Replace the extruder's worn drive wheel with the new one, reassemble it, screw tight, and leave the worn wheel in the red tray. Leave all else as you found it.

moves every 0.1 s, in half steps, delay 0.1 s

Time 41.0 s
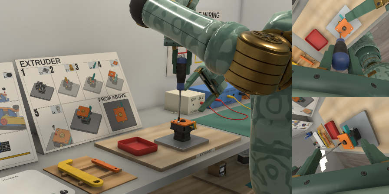C514 R543583586437564456561576525090e643575597 L532558567500600500599500488029e504508500

L500504500502394499500
L500504500500392500500e495524503
L500504500500392500500
L500504500502392499500
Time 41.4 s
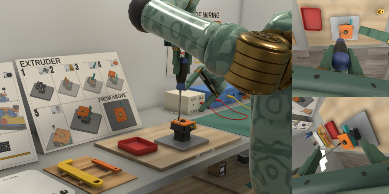C514 R543583586437564456561576525090e643575597 L532558567500600500580500560029e503511501

L500504500502392499500
L498504501500392500500
L498504501500394500500
L498504501500394500500
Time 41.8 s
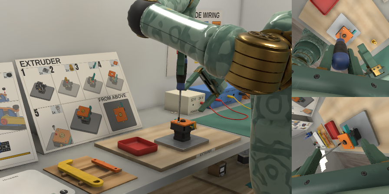C514 R543583586437565456561576525090e643575597 L532558567500600500516500599029e503514502

L497504500502392499500
L498504501500392500500
L498504501500392500500
L500504500500396500500
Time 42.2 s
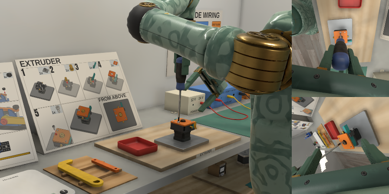C514 R543583586437565456561576525090e643575597 L532558567500600499444501583029e503517502

L499504498501418502500
L499504498501444502500e500520503
L497498500500476500500
L497492500500502500500
